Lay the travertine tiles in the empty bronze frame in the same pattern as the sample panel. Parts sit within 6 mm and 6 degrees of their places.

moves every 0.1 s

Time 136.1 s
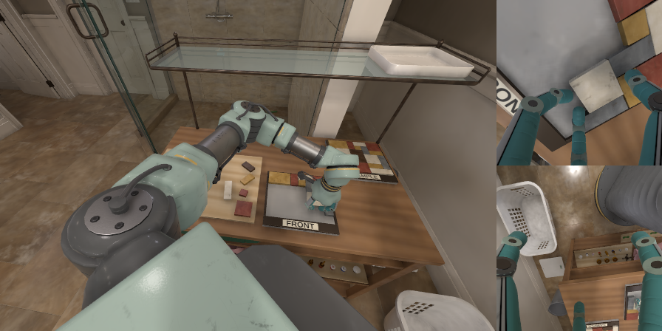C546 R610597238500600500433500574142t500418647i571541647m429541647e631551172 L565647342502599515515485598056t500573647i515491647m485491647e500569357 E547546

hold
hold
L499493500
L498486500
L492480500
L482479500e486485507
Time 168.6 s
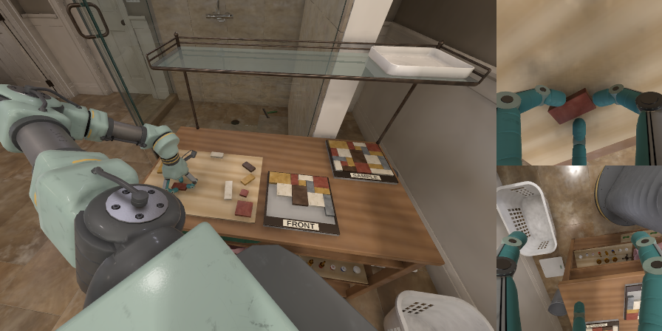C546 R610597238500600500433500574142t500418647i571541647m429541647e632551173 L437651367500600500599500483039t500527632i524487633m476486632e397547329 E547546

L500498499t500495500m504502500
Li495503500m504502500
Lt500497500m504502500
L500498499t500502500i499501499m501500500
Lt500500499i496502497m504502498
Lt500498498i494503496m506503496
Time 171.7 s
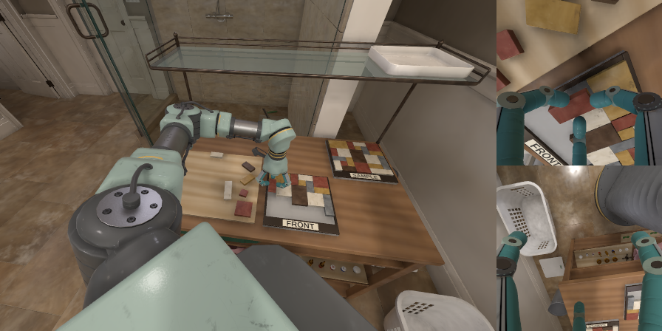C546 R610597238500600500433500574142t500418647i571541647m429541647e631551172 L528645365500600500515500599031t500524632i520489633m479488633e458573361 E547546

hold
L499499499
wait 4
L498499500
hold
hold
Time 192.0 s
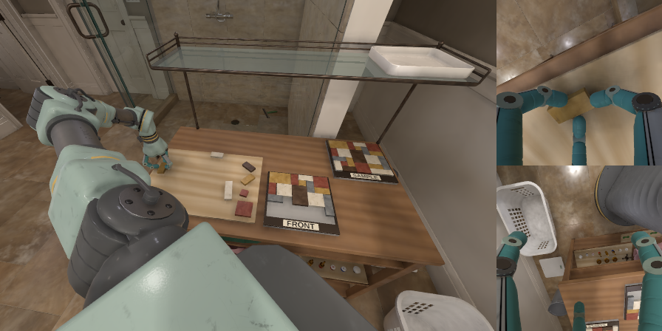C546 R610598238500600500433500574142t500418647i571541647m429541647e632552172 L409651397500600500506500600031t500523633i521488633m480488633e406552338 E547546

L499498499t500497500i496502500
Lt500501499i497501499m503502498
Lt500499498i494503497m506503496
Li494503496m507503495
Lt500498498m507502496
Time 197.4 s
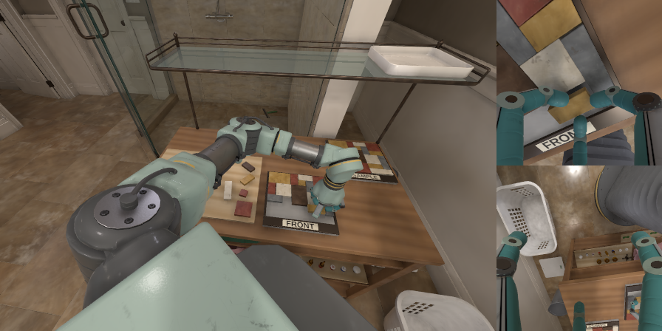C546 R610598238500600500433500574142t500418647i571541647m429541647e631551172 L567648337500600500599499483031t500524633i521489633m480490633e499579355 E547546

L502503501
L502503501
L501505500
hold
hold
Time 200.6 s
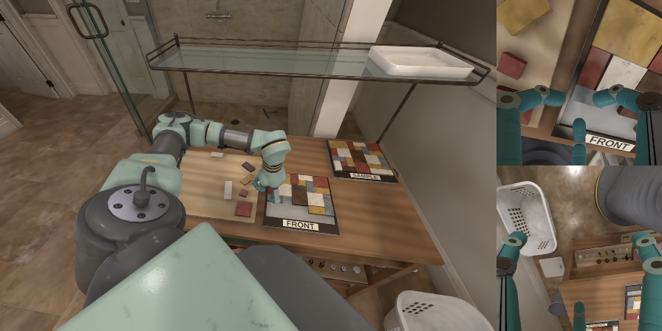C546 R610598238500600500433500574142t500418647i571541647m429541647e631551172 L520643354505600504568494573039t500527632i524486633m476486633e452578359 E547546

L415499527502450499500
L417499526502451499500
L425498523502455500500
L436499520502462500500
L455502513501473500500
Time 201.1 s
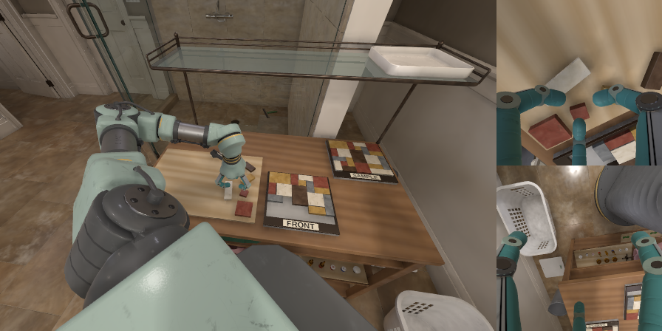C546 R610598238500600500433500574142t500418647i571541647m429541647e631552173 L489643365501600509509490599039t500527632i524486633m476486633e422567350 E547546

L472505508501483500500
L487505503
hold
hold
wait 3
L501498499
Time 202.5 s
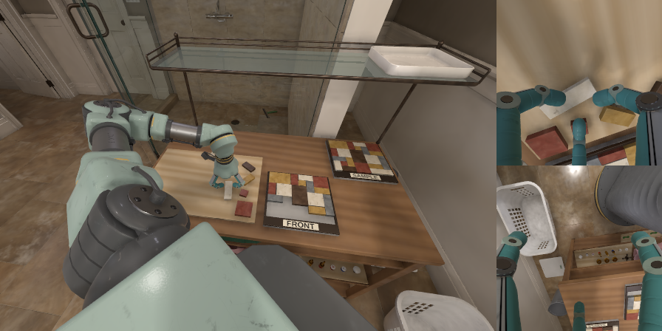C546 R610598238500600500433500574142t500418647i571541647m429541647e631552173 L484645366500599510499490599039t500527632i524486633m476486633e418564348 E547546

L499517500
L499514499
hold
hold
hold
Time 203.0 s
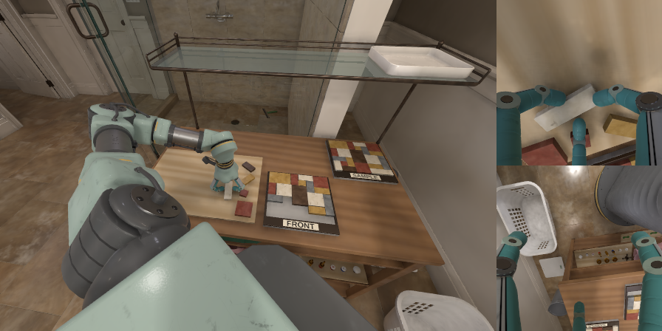C546 R610598238500600500433500574142t500418647i571541647m429541647e631552173 L484651366500599510499490599039t500527632i524486633m476486633e419566348 E547546

L500499499
hold
Lt500496500i496502500m504502500
Lt500495500
L499498499499499500500i496502500m505503500
L499498499498499500500t500497500i500500499m504502500
L499498500497500500500t500502500i499501499m501501499
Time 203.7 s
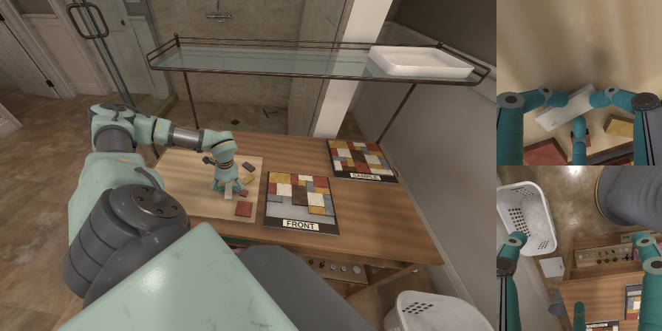C546 R610598238500600500433500574142t500418647i571541647m429541647e631552173 L484651366500600509498491600031t500522632i521488633m480489633e419566348 E547546

L500499500t500500499i495502498m504502497
Lt500499498i493503497m505503496
Li493503497
hold
Lm506501497
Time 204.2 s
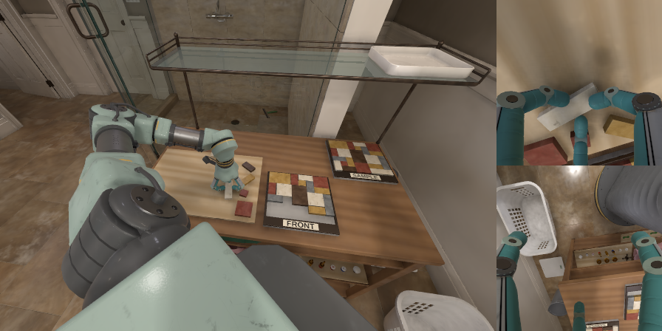C546 R610598238500600500433500574142t500418647i571541647m429541647e631552173 L484651366500600507499493600029t500522631i521490632m479491632e419566348 E547546

hold
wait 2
L500492499
L501486499
L506478497500504500500
L515477493500509500500
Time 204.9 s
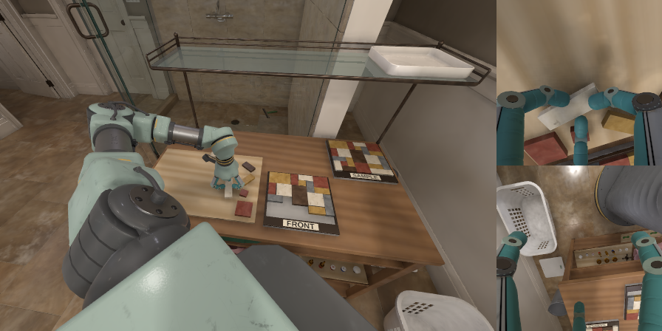C546 R610598238500600500433500574142t500418647i571541647m429541647e631551172 L484648366500600507500493600029t500521630i521490632m479491632e419565348 E547546

L531480486500518500500
L546487479499526500500
L560493474499534500500
L568496471499539500500
L572498469499541500500
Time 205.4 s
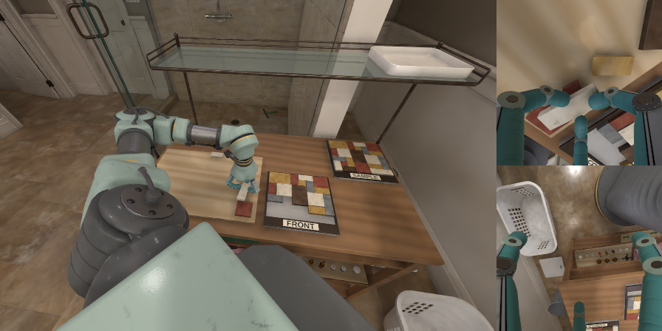C546 R610598238500600500433500574142t500418647i571541647m429541647e631551173 L504643358503600505537494593029t500521630i521490632m479491632e432573354 E547546

L573498469499542501500
L573498469499542501500
L574498469500542501500
L573498469500542500500
L573498468500542500500
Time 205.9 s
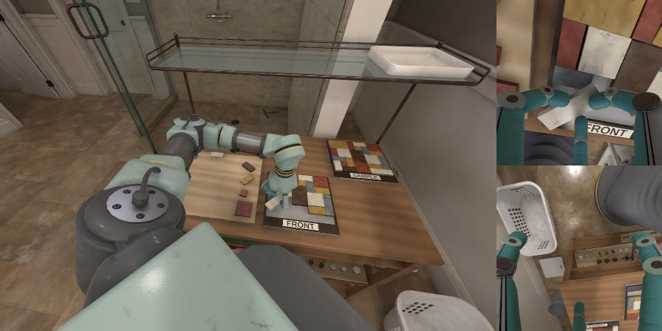C546 R610598238500600500433500574142t500418647i571541647m429541647e631551172 L535643345503600502584496553029t500521630i521490632m479491632e464581359 E547546

L573498468499542500500
L572498469500541501500
L565498472500537500500
L555499477500532500500
L538503484500523500500
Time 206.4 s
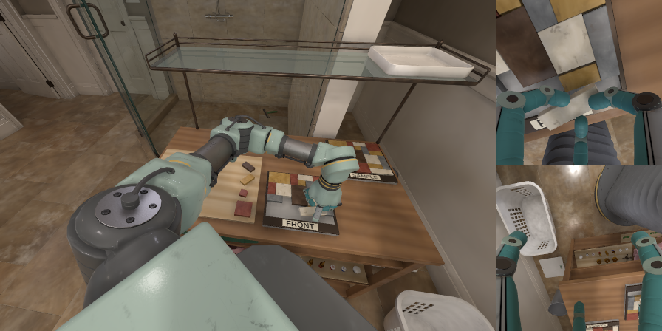C546 R610598238500600500433500574142t500418647i571541647m429541647e630551173 L564643332503600500600497498029t500521630i521490632m479491632e496580356 E547546

L523508490500514500500
L510507495500507500500
L503504498
hold
hold
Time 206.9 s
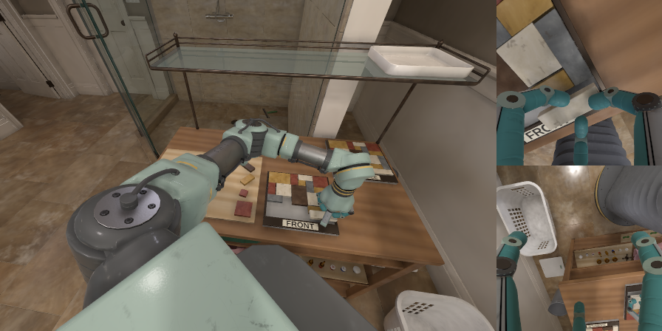C546 R610598238500600500433500574142t500418647i571541647m429541647e631551172 L570645329502600499599498485029t500521630i521490632m479491632e503580353 E547546

hold
hold
hold
L498498501
L497498501
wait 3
L499501499493501499500
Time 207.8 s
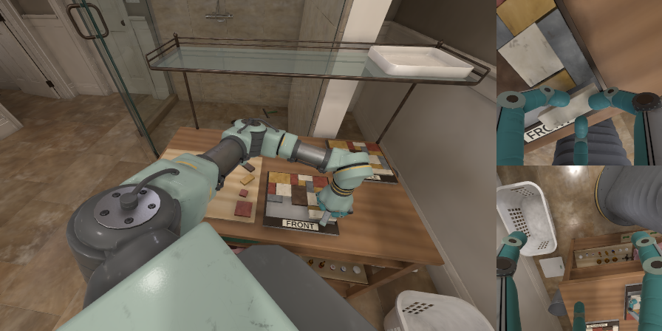C546 R610598238500600500433500574142t500418647i571541647m429541647e631551172 L570645330502600499599498485029t500521630i521490632m479491632e502580353 E547546

L499503498486502499500
L499507499485502500500
L498508499489501500500
L499506500
L499502500498500500500
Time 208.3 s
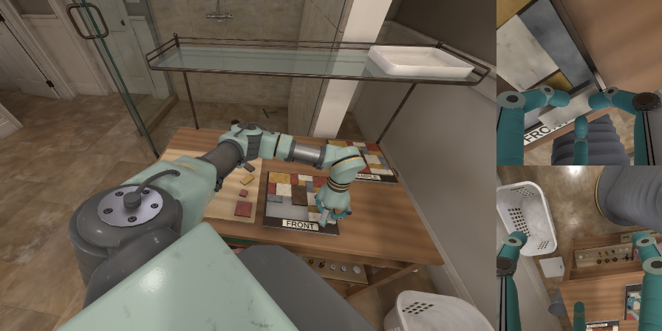C546 R610598238500600500433500574142t500418647i571541647m429541647e631551172 L570648329502599484599495484029t500521630i521490632m479491632e500584353 E547546

L500499502
L499498503
L499499503
L499499502501500500500
L499500500506500499500
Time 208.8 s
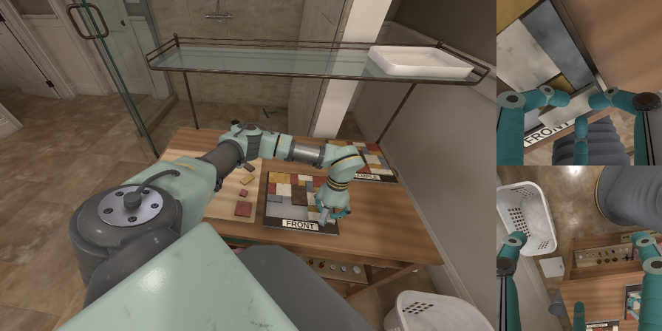C546 R610598238500600500433500574142t500418647i571541647m429541647e631551172 L570648330502599483599495484029t500521630i521490632m479491632e500584353 E547546

L499501498512500498500
L499501498514500498500
L499500500512500498500
L499501501
L499502500503500500500
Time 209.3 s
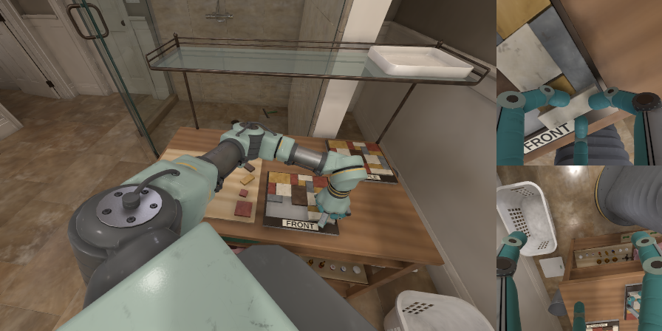C546 R610598238500600500433500574142t500418647i571541647m429541647e631551173 L570649330504600499598495483029t500521630i521490632m479491632e501582353 E547546

L500502499
L502501498
hold
hold
L499499499
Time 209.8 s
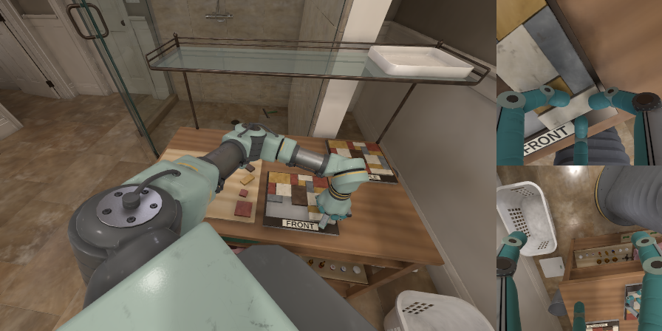C546 R610598238500600500433500574142t500418647i571541647m429541647e631551172 L571650330504600499598496483029t500521630i521490632m479491632e502583352 E547546

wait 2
Li495501497
Lt500503502i498499499m502498499
Lt500505502i502497500m499496500
Lt500506502i503496500m497496500
Lm497497500
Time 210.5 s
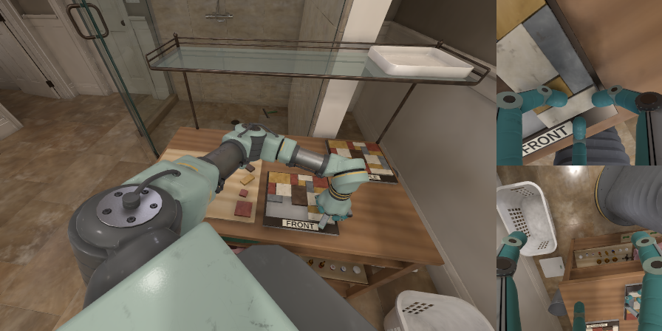C546 R610598238500600500433500574142t500418647i571541647m429541647e631551172 L571650330504600499598496483036t500527633i523487632m478487632e502583352 E547546

hold
hold
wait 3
L499492500
L498486501
L493480505
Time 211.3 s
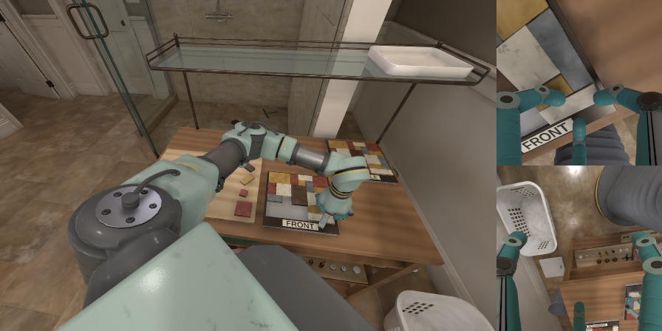C546 R610598238500600500433500574142t500418647i571541647m429541647e631551172 L571648330504600500598496483039t500528633i524486632m476486632e502582353 E547546

L485479510
L470485522
L456491534
L443497545
L436499551500500501500
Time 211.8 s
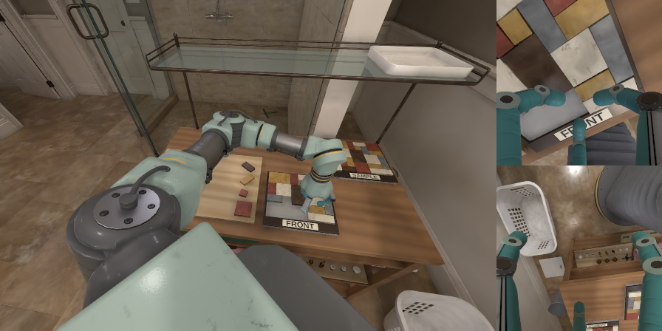C546 R610598238500600500433500574142t500418647i571541647m429541647e631551172 L555643342504600500598496483039t500528633i524486632m476486632e488577359 E547546

L433499553
L432499554
L432499554500500501500
L432499554
L432499553500500501500
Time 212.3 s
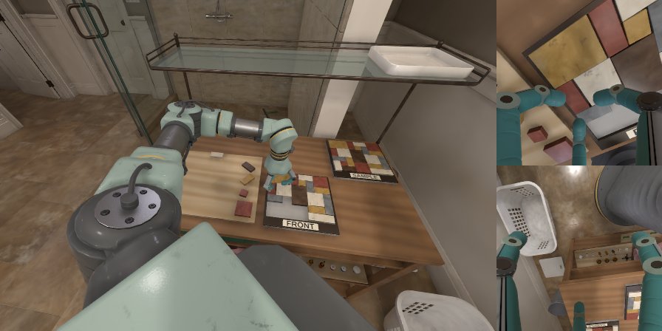C546 R610598238500600500433500574142t500418647i571541647m429541647e631551172 L527643366503600499599497483039t500528633i524486632m476486632e459571362 E547546

L432499553
L432499553
L432498554501500501500
L432498554
L432498554
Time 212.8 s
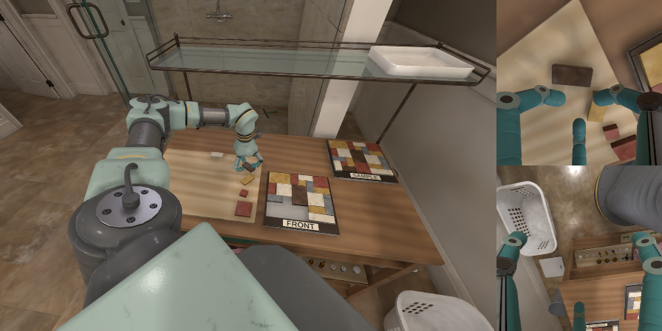C546 R610598238500600500433500574142t500418647i571541647m429541647e631551172 L499643390502600500599498483039t500528633i524486632m476486632e439566358 E547546

L432499553500500501500
L433499552
L439499547501500502500
L449499540
L464502528501500501500
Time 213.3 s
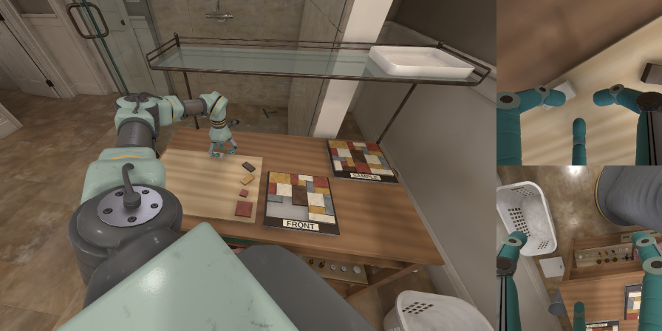C546 R610598238500600500433500574142t500418647i571541647m429541647e631551172 L473644411500600500599499483039t500528633i524486632m476486632e433564355 E547546

L478505517
L490505507
hold
hold
hold
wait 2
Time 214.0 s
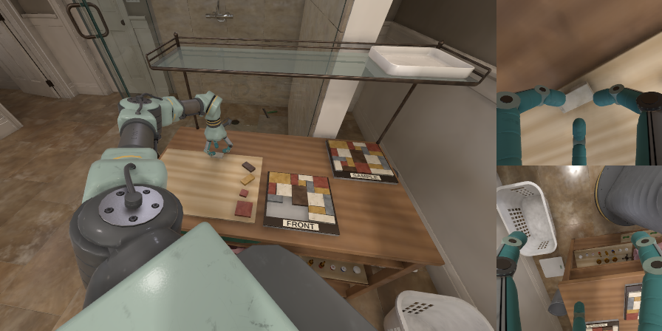C546 R610598238500600500433500574142t500418647i571541647m429541647e631551172 L469646414500600500599500483039t500528633i524486632m476486632e434565356 E547546

L501498498
hold
hold
hold
L501505498
L501511498
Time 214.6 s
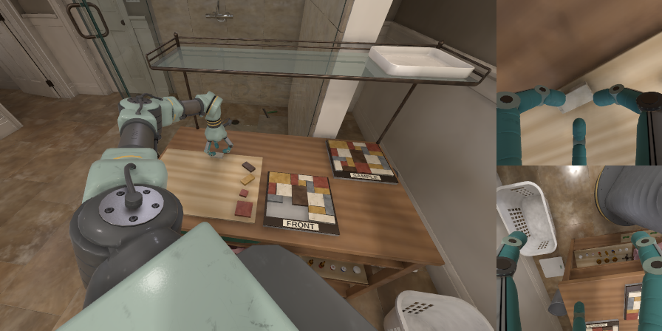C546 R610598238500600500433500574142t500418647i571541647m429541647e631552172 L469646414500600500599500483039t500528633i524486632m476486632e434566356 E547546

L501515498
L500512498
L500507498
hold
L500499499
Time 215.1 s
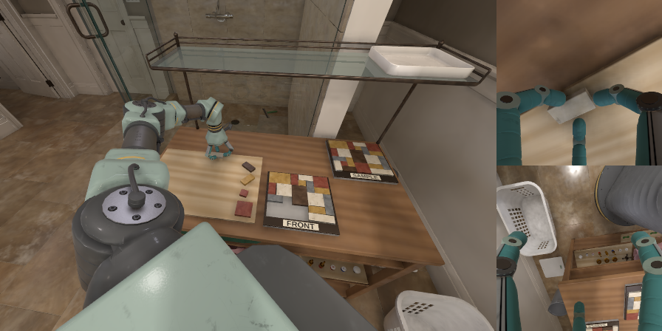C546 R610598238500600500433500574142t500418647i571541647m429541647e631551172 L469651413500600500599500483039t500528633i524486632m476486632e435568356 E547546

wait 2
Lt500494500i497502500m503502500
Lt500493500i496502500m504502500
Li496502500m504502500
Li496502500m504502500
Lt500501499i498501499m502501499
Lt500499498i495503497m505503497
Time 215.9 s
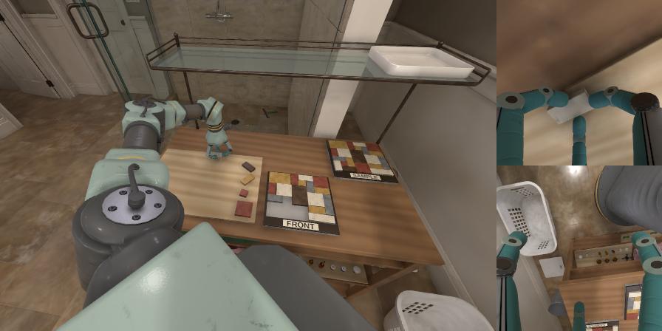C546 R610598238500600500433500574142t500418647i571541647m429541647e631551172 L469651414500600500599500483030t500522632i521489633m479488633e435568356 E547546

hold
hold
Lt500498499
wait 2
L500491498
L501484497500499500500
L505477493500496500500
L511476485500491500500
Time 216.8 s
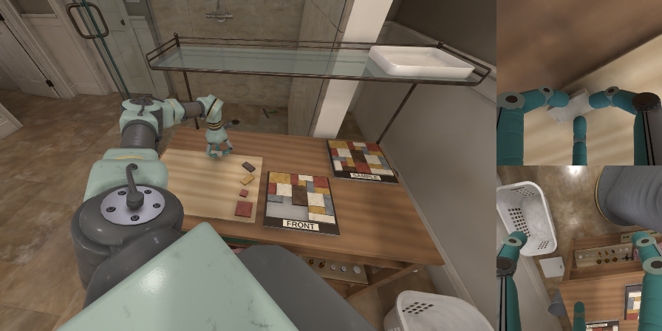C546 R610598238500600500433500574142t500418647i571541647m429541647e631551172 L470647413500600500599500484030t500522632i521489633m479489633e434566356 E547546

L523480470500481500500
L535486456500472500500
L545492443500464500500
L550496437500460500500
L553498433500456500500
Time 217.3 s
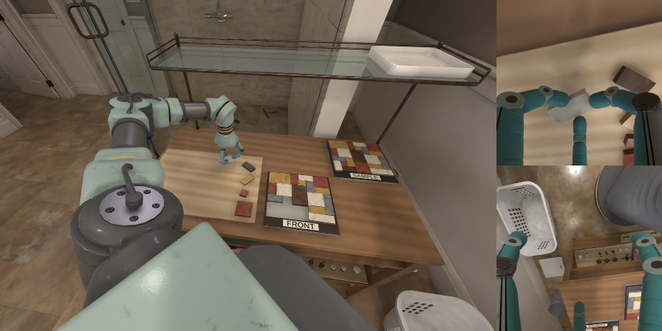C546 R610598238500600500433500574142t500418647i571541647m429541647e631551172 L484642395500600500597500524030t500522632i521489633m479489633e430564354 E547546

L555498431500455500500
L556499430500454500500
L556499429499454499500
L556499430499454499500
L554498431499454499500e546521511
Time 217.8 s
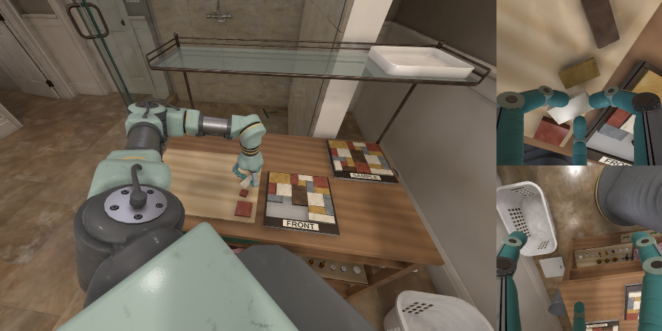C546 R610598238500600500433500574142t500418647i571541647m429541647e631551172 L508642366500600501562499579030t500522632i521489633m479489633e439570357 E547546

L550498437500458500500
L543499445500464500500
L531503460500474500500
L519508475499483500500
L508507488500491500500
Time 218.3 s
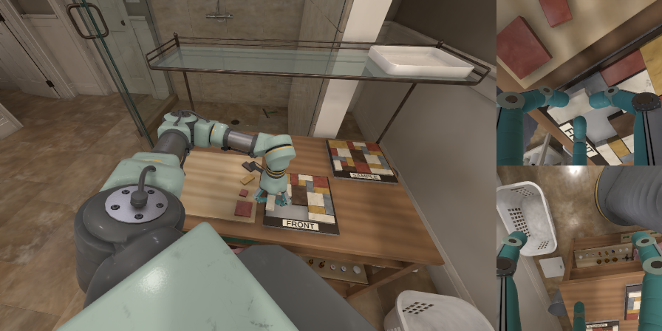C546 R610597238500600500433500574142t500418647i571541647m429541647e631551173 L524643344500600501518499598030t500522632i521489633m479489633e456578360 E547546

hold
L500500499
hold
hold
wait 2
L498499500
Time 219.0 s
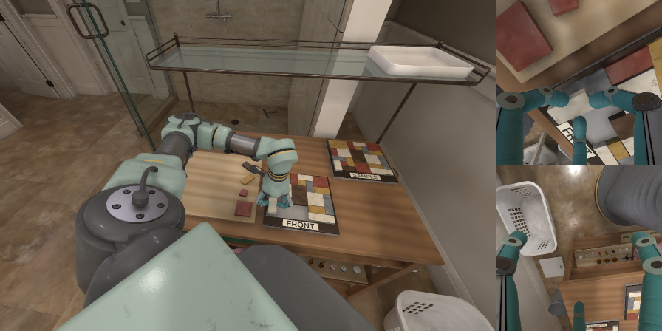C546 R610597238500600500433500574142t500418647i571541647m429541647e631551172 L525645343500600501515499599030t500522632i521489633m479489633e457580359 E547546

hold
hold
hold
L499503500
L499507500499500500500
L499510500
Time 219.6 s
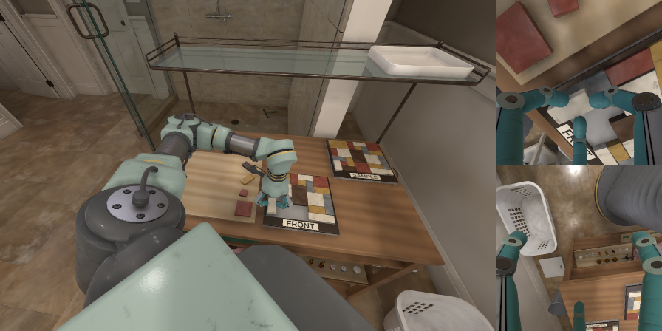C546 R610597238500600500433500574142t500418647i571541647m429541647e631551173 L525646344500600501515499599030t500522632i521489633m479489633e457580359 E547546

L500509500
L500506500
L500503501
L500502501
L499503501
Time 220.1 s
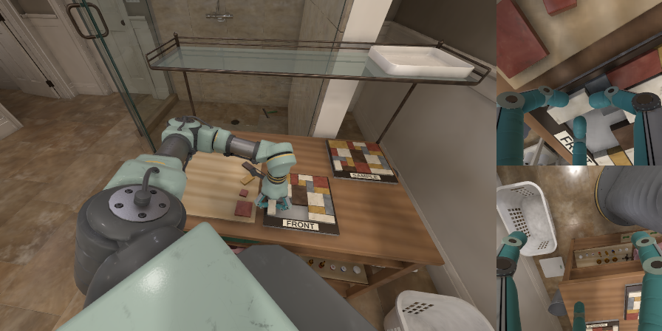C546 R610597238500600500433500574142t500418647i571541647m429541647e631551172 L525649344500600500515500599030t500522632i521489633m479489633e457582359 E547546

L498503499
L496502498
L496500497
hold
hold
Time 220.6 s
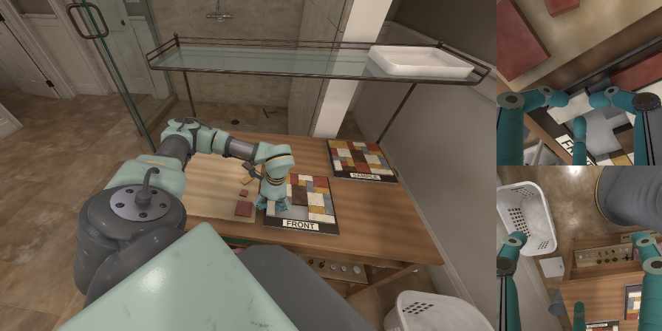C546 R610597238500600500433500574142t500418647i571541647m429541647e631551172 L524650344500600500515500599030t500522632i521489633m479489633e456582358 E547546

hold
Li496501498m504501498
Lt500499499i499500499m501500499
Lt500501500i501500500m499500500
Lt500503500i502499500m498499500
Lt500504500i503498500m497498500
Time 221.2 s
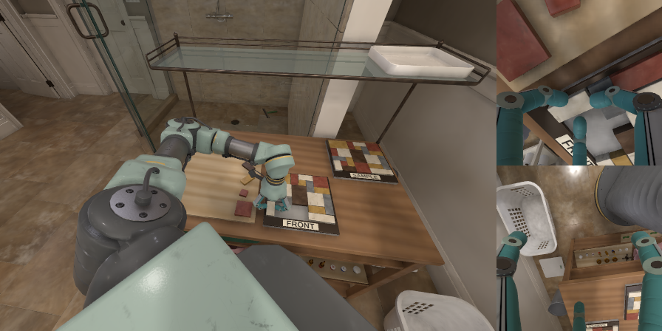C546 R610597238500600500433500574142t500418647i571541647m429541647e631551172 L524650344500600500515500599033t500524632i522488633m478488633e456582358 E547546

Lt500504501
hold
hold
L500498500t500501500i500499500
L499494500
L499489499
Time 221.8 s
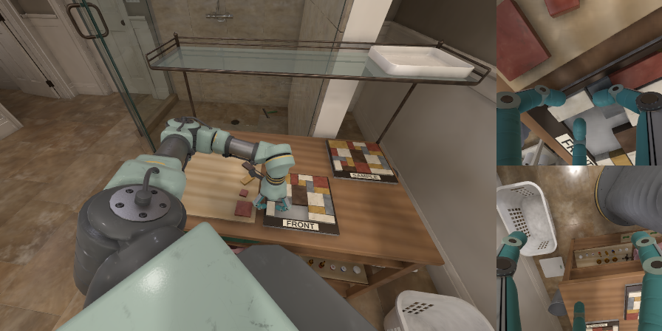C546 R610597238500600500433500574142t500418647i571541647m429541647e631551172 L524649344500600500515500599039t500527632i524486633m476487633e456582358 E547546

L499485499
L500484499
L500488499
hold
hold
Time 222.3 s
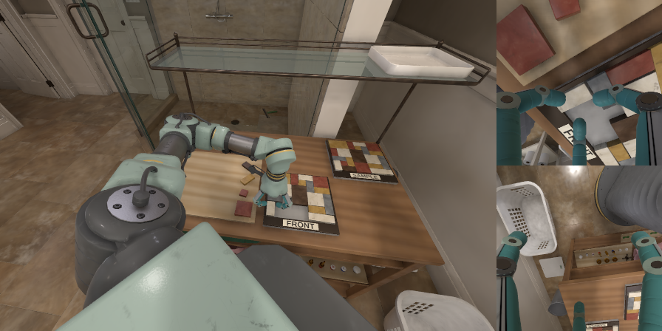C546 R610597238500600500433500574142t500418647i571541647m429541647e631551172 L524645344500600500515500599039t500527632i524486633m476487633e456579359 E547546

hold
Lt500505502i498501501m502501501
Lt500507503
Lt500507503
Lt500507503i498501501m502501501
Lt500507503i498501501m502501501
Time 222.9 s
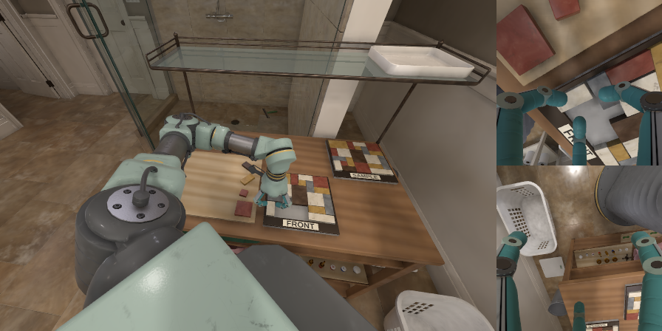C546 R610597238500600500433500574142t500418647i571541647m429541647e631551172 L524645344500600500515500599042t500537636i521487634m478488634e456579359 E547546

Lt500507503i498501501
Lt500508502i498501501m502501501
Lt500508502i498501501m502501501
Lt500508502i498501501m502501501
Lt500508502i498501501m502501501
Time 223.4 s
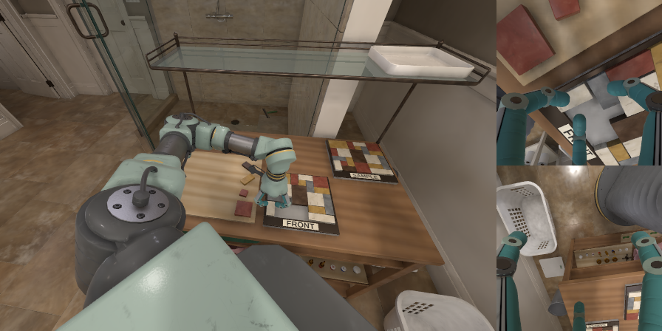C546 R610597238500600500433500574142t500418647i571541647m429541647e631551172 L524645344500600500515500599046t500549640i519489636m481489635e456579359 E547546

Lt500507502i498501501m502501501
Lt500506501i498501501m502501501
Lt500505501i498501501m502501501
L499497500500501500500t500504501i498501501m502501501
L496490499500505500500i498501501m502501501
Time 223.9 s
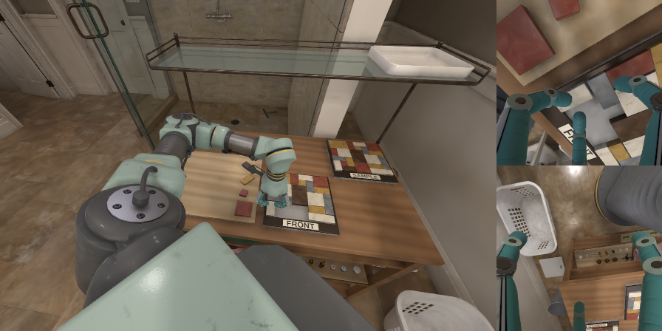C546 R610597238500600500433500574142t500418647i571541647m429541647e631551172 L524645344500600500515500599048t500558643i516490637m483491637e456579359 E547546

L491484499500511500500t500503502i498501501m502501501
L483484499500523500500i498501501m502501501
L474490498500534500500t500502502i498501501m502501501
L467496498500544500500t500503502i498502501m502501501
L463499497500550499500t500503501m502501500
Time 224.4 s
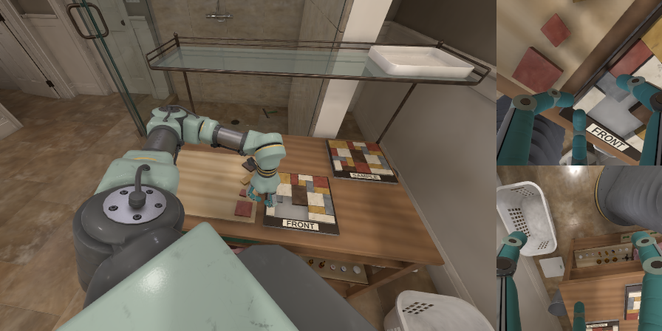C546 R610597238500600500433500574142t500418647i571541647m429541647e631551172 L515640343500600500555500584047t500562646i514492639m486492639e449574359 E547546

L461499497500553500500t500503501i498501500m502501500
L460499497500554500500i498501501m502501501
L460499497500554500500i498501501m502501501
L461499497500553500500t500501500i498501500m502501500
L464499498500549500500i498501500m502501500
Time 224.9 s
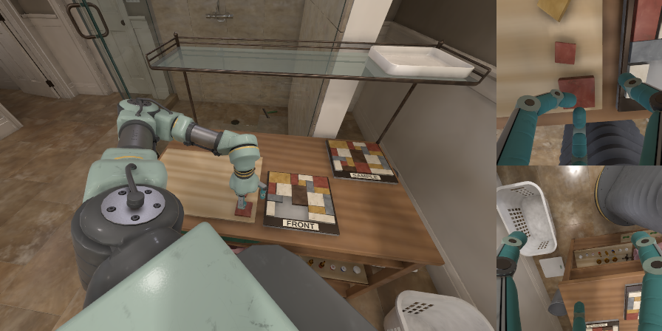C546 R610597238500600500433500574142t500418647i571541647m429541647e631551173 L499641343500600500598500520045t500565646i511494640m488494639e433566355 E547546

L470499498500542500500t500501500i498501500m502501500
L478504498500530500500i498501500m502501500
L486508498500519500500t500501501i499501501
Lm501501501
Lt500502500i500500501m501500501
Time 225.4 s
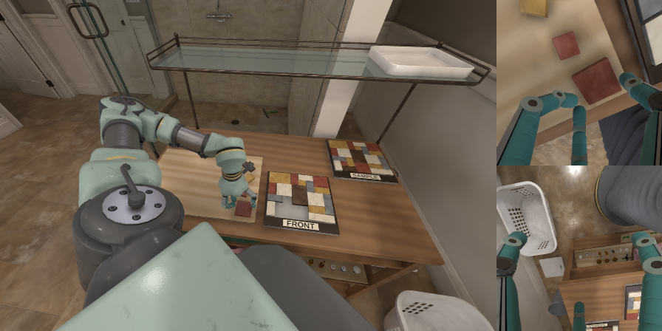C546 R610597238500600500433500574142t500418647i571541647m429541647e631551173 L491643342500600500599500484043t500566647i510495641m491495640e425563352 E547546

Lt500503500i501499501m500500501
Lt500503500m499499502
Li501499501
L500499499t500503500
L500501499i501500501m499499501
L500503499t500503500i501500501m499499501
L500505499m499499501
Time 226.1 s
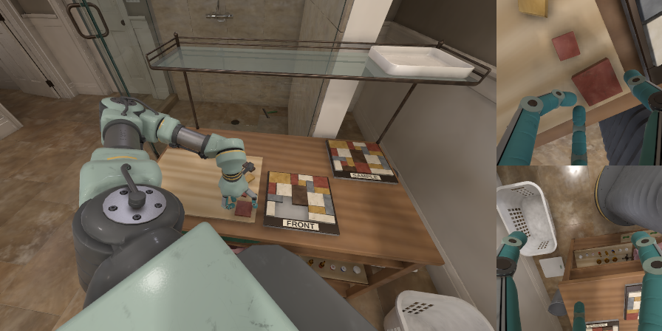C546 R610597238500600500433500574142t500418647i571541647m429541647e631551173 L491644342500600500599500484050t500573647i511494642m489493643e425564352 E547546

L500506499i501499501m499500501
L500508499m499500501
L499510499i501499501
L499510499m499499501
L499508499i501500501m499499501
